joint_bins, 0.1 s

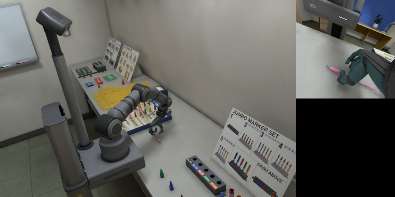R joints -26 70 9 64 0 90 -129, 371 193 37, -7 -42 -90, -99 16 0, 13, tips 14 21 91, 14 57 91, 6 36 62. Torso joints 588. Base. Camera -114 -1074 981, 31 84 -45, 90 -41 -14

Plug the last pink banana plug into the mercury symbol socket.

127 134 127 124 125 129 128 40 128 128 128 128 128 128 128 128 128 128 128 128 128
